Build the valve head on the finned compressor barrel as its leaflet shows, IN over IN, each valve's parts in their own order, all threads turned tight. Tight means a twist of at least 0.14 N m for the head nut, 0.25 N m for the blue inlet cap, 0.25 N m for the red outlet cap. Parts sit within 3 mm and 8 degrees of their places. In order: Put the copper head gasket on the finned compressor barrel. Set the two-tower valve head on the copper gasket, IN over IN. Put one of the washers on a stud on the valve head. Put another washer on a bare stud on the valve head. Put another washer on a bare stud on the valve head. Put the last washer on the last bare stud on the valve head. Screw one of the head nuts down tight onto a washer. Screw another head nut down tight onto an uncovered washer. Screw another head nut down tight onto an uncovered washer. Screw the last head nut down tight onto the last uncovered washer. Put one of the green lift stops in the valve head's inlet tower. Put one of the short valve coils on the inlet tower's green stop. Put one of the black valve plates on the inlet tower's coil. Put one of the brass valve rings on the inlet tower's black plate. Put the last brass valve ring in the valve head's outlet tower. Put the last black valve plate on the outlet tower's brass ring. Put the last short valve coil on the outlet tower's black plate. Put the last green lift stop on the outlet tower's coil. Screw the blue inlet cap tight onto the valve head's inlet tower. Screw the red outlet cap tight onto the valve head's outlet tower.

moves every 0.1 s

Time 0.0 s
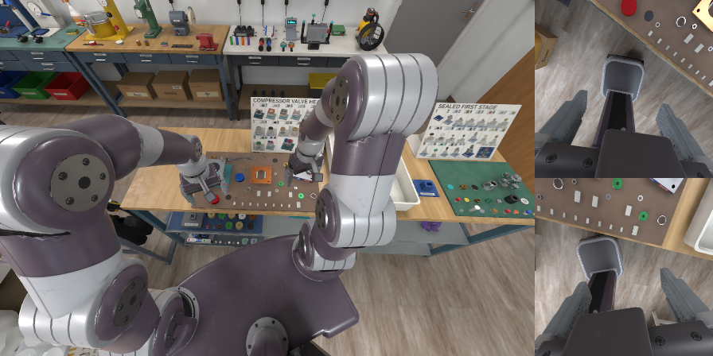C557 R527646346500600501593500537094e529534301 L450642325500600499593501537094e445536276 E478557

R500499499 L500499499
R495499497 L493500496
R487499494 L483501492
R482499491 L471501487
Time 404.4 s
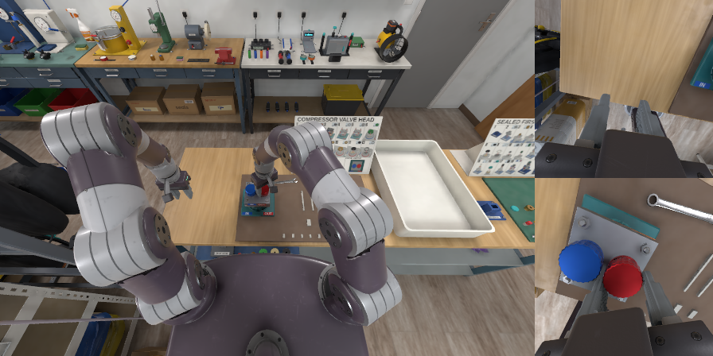C555 R494680361499600500584500554049e516570320 L418664344500600501600500503038e434550305 E500555

R501499499500499500510
R501499499500494500505
R502499499500486500500
R503499501500472500500
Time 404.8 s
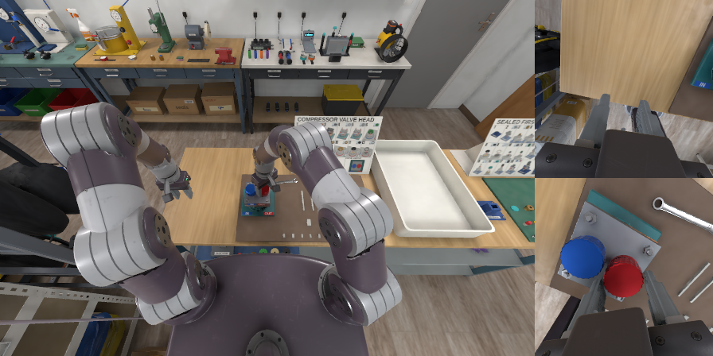C555 R494680361500600500574500567054e516570320 L418664345500600501600500503038e434550306 E500555

R503499502500459500500
R503499502500454500500
R503499502500453501500
R502499503500453501500
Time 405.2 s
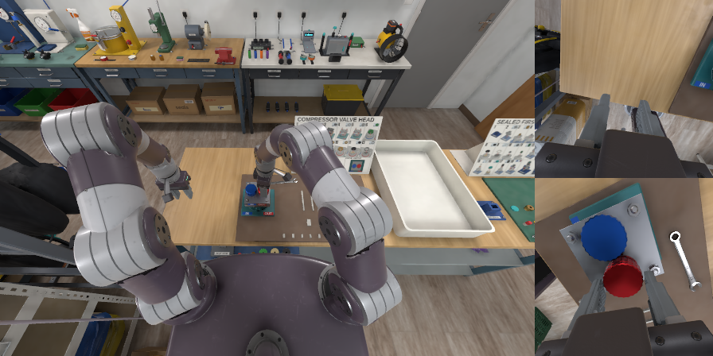C555 R495680363499600499513501599054e517571321 L418664345500600501600500503038e434550306 E500555

R501499503500453500500
R500500503501453500500
R500500502500453501500
R499499502500453501500
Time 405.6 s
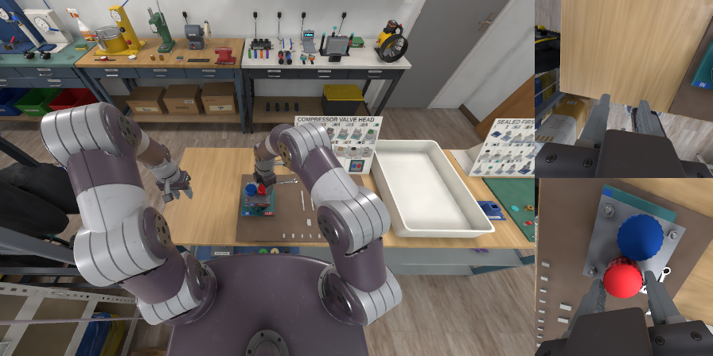C555 R495680364500600499443501582054e517572322 L418664345500600501600500503038e434550306 E500555

R499499502501456500500
R500499501501474500500
R500499499500492500500
hold
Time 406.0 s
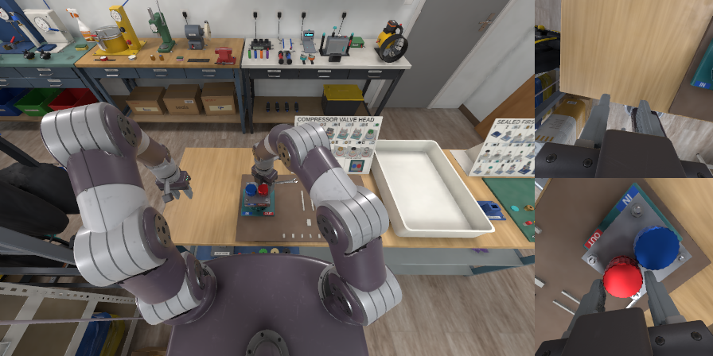C555 R494680365500600499420501560054e516572322 L418664345500600501600500503038e434550305 E500555

R501499499
R501499499500501501487
R501499499500506501500
R502499498500513500500
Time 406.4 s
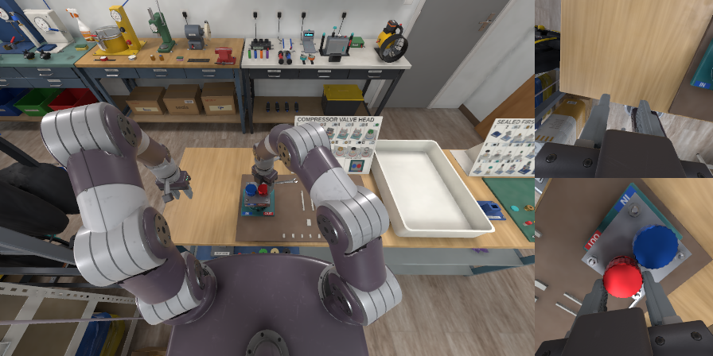C555 R494680365500600499422500563049e516572322 L418664345500600501600500503038e434550306 E500555

R502499497500528500500
R503499496500541500491
R503499496500546499500
R502499496500547499500
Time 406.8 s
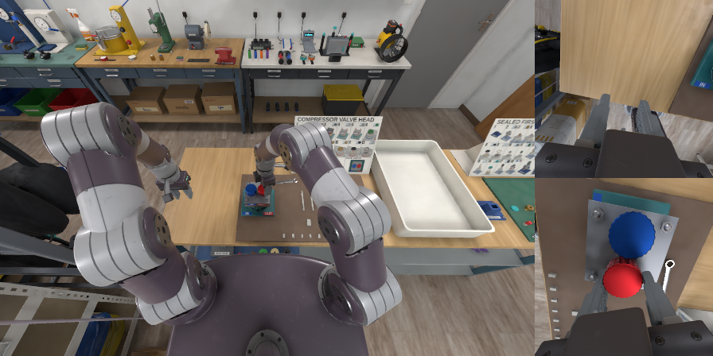C555 R495680364500600500476500597049e517572321 L418664345500600501600500503038e434550306 E500555

R501499495500547499500
R501499495500547500500
R500499495500548500500
R499499496500547500500
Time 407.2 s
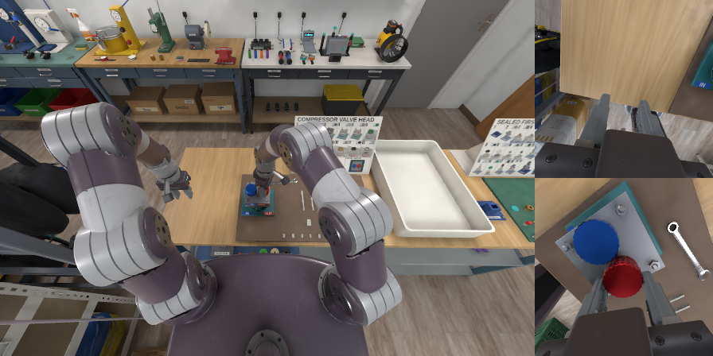C555 R495680362499600500546500589049e517571320 L418664345500600501600500503038e434550306 E500555

R499499496500546500500
R498499496500544500500
R499499497500527500500
hold
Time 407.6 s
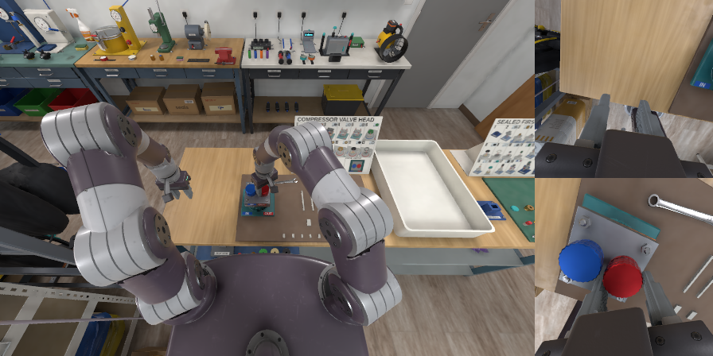C555 R494680361499600500584501554049e516570320 L418664345500600501600500503038e434550305 E500555

R501499499
hold
R501499499500499499510
R501499499500494500505
R502499500500487500500
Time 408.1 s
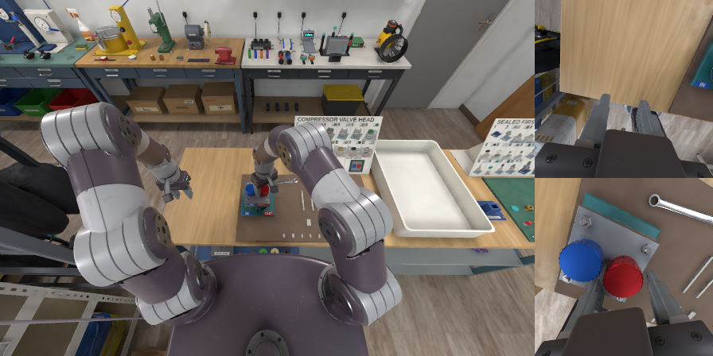C555 R494680361499600500582501558054e516570320 L418664345500600501600500503038e434550305 E500555

R503499501500472500500
R503499501500459500500
R503499502500454500500
R503499502500453500500
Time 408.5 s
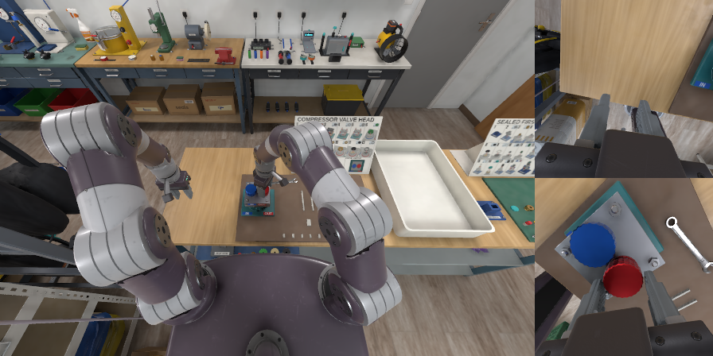C555 R495680362500600500547501588054e517571321 L418664345500600501600500503038e434550306 E500555

R502499502500453501500
R501500503500452501500
R500500503501453501500
R500499503501453500500
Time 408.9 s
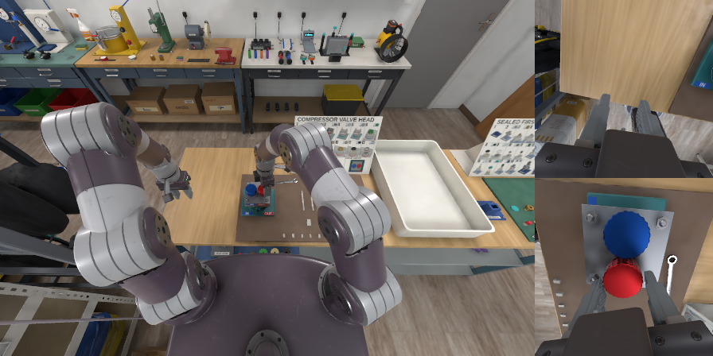C555 R495680364499600499468500595054e517572321 L418664345500600501600500503038e434550305 E500555

R499499502500454500500
R499499501500456501500
R500499501500474501500
R501499500501491500500
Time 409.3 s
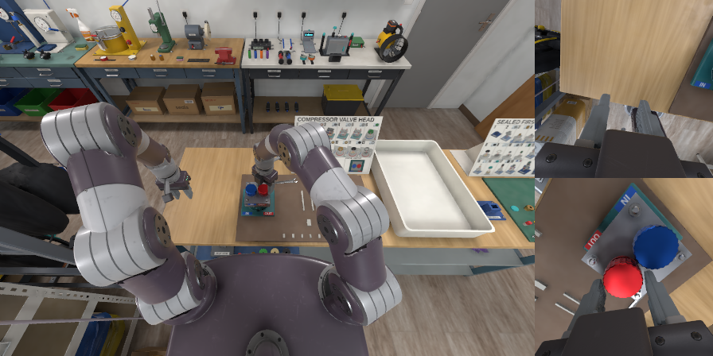C555 R494680365500600499422500562054e517573322 L418664345500600501600500503038e434550305 E500555

hold
hold
R501499498500507500487
R501499498500515500500
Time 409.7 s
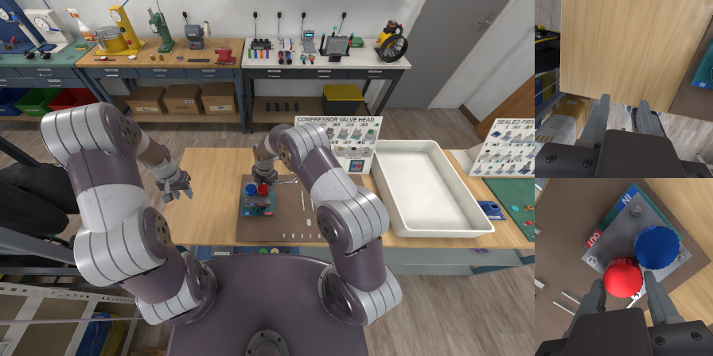C555 R494680365500600500422500563049e516572322 L418664345500600501600500503038e434550306 E500555

R502499497500528500500
R503499496500540500500
R502499496500546500491
R502499495500548500500
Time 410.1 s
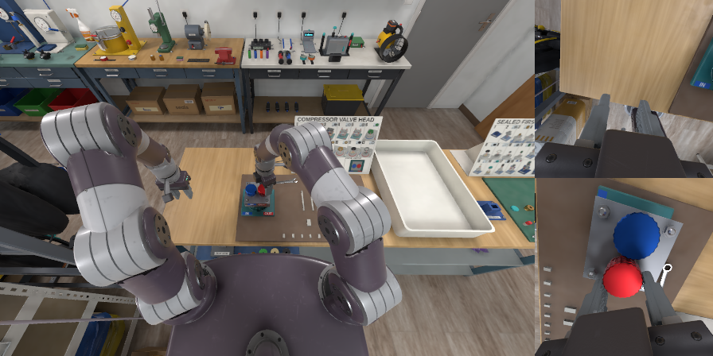C555 R495680364500600500458500591049e517572321 L418664345500600501600500503038e434550305 E500555

R501499495500548500500
R500499495500547500500
R500499495500547500500
R499499496500547500500
